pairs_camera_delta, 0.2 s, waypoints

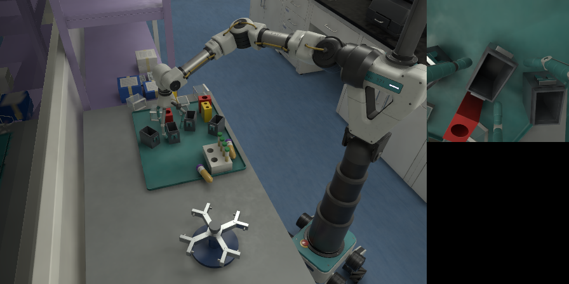R -207 -62 1550, 0 75 67, -96 19 -22, 93, tips 0 -53 200, 46 26 199, -46 27 199. Base. Camera 1054, 1 -75 -66

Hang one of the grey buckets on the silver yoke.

position x=+0 y=+0 z=+0 grip=-8 thumb thumb_x=+0 thumb_y=+5 thumb_z=+0 index index_x=-4 index_y=-2 index_z=+0 middle middle_x=+4 middle_y=-3 middle_z=+0
